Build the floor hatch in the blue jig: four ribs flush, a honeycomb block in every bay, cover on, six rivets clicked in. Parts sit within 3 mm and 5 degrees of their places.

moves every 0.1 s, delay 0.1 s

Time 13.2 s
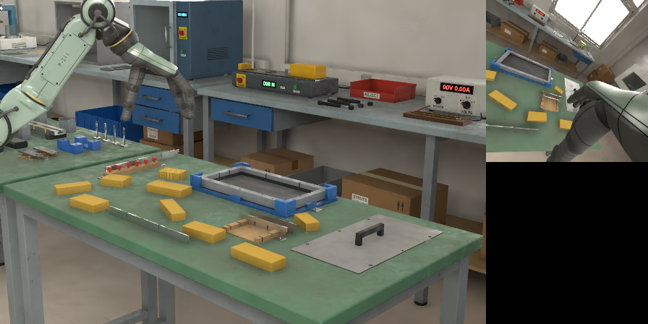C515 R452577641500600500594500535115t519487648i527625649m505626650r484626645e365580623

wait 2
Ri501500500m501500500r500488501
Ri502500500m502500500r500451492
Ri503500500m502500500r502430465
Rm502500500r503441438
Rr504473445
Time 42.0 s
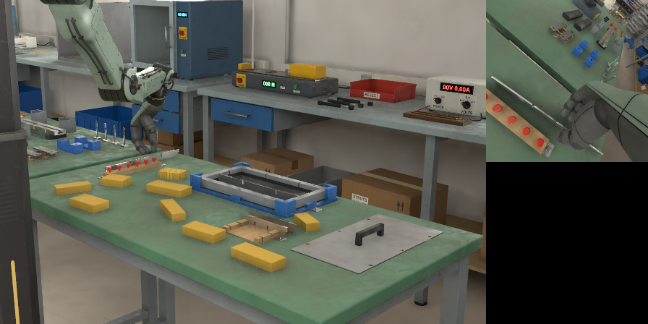C515 R421646839523596481427530562026t519533649i530579650m509579649r487549580e412577752

hold
hold
R501505501t500502500i500499500m499499500
R502511502t500505500i500496500m499496500
R502514501
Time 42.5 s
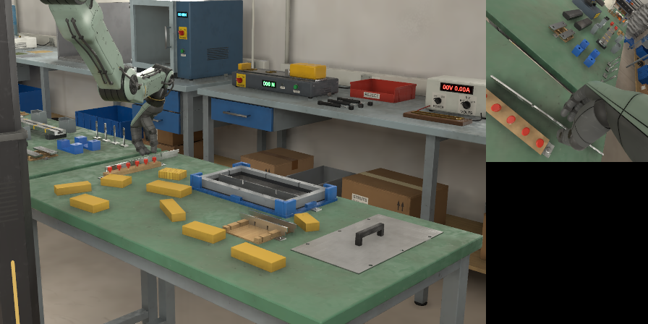C515 R421648840523596481427530562025t519534649i530578650m508578649r487549580e412577753

R501514500t500505500i500496500m500496500
R500511500t500504500i500496500m500496500
R499507500t500504500i500496500m500496500
Rt500504500i500496500m500496500
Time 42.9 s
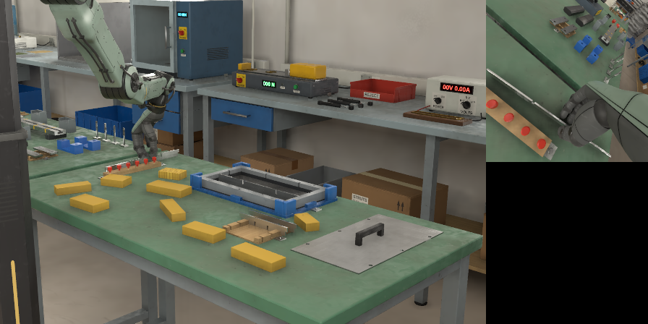C515 R421653840522596481427530562013t519540649i530572650m508573650r487549580e412576754

R500502499t500504500i500497500m500496500
Rt500504500i500497500m500496500
Rt500504500i501497500m500496500
Rt500504500i501502501m500496500
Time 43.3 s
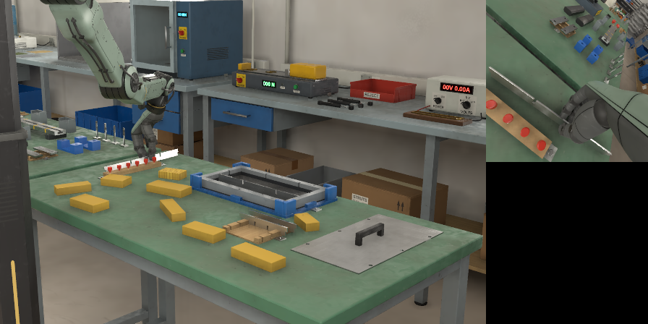C515 R421653840522596481427529562003t520545649i530567649m508568650r487549580e412576754

Rt500500499m500496500
Rt500501500i500501501m501500500
Rt501508497i499497499m500498498r500500499
Rt501516495i499494498m499495497r500500496
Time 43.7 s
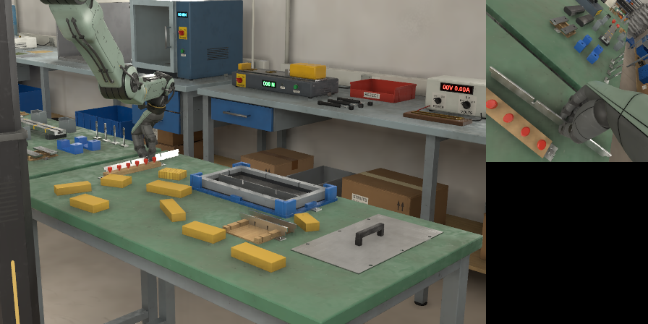C515 R421653840522596481427529562002t520545649i531566650m508566650r487549580e412576754

Rt502520493i498492497m499492496
R501499500m499492496r500500496
R501495500t502517494r500500497
R500485500r500500497
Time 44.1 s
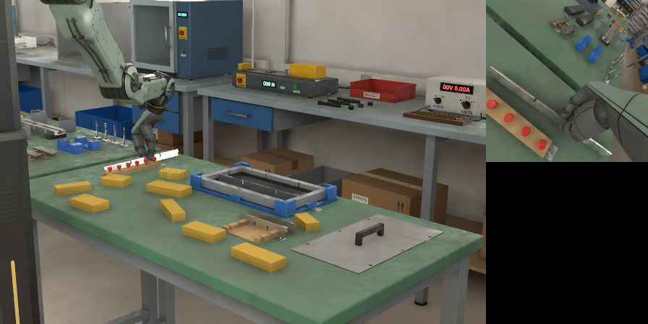C515 R421653840522596481427530562000t519548648i530566650m508566649r487549575e412576754

R500474499i499491497r500500497
R504461496500502501500r500501497
R511453491500505501500
R525463480501511502500r500501497
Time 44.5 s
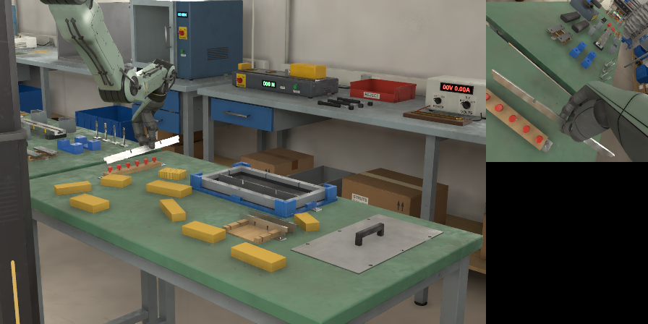C515 R423640839522596481429529564000t519548648i531566650m507566649r487549571e412578752

R538481468502517503500
R546494460503520503500r500501497
R549498458503521503500
R549500457503521503500
